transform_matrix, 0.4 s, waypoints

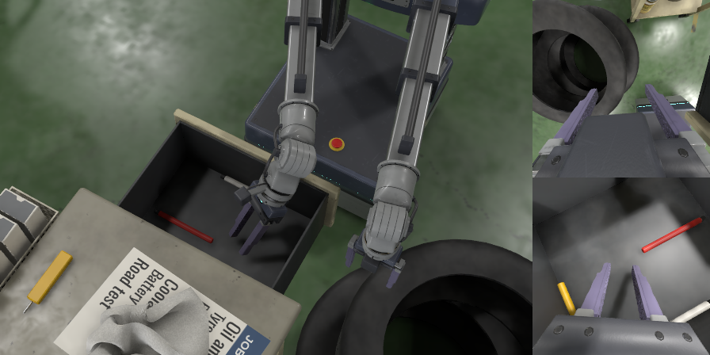R 830 91 828, 49 -23 -84, -54 -84 -9, 35. L 746 344 790, 0 0 -100, 0 -100 0, 80. Camera 1315 418 2174, -42 -23 -88, -49 87 0
right matrix: 0.687 -0.539 0.488 0.830 -0.496 -0.838 -0.227 0.091 0.531 -0.087 -0.843 0.828; gripper: 0.035
left matrix: 1.000 0.000 -0.002 0.746 0.000 -1.000 -0.001 0.344 -0.002 0.001 -1.000 0.790; gripper: 0.080

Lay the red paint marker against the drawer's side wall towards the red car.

right matrix: 0.310 -0.889 0.338 0.841 -0.773 -0.442 -0.455 0.029 0.553 -0.120 -0.824 0.832
left matrix: 1.000 0.000 -0.001 0.746 0.000 -1.000 0.000 0.344 -0.001 0.000 -1.000 0.790
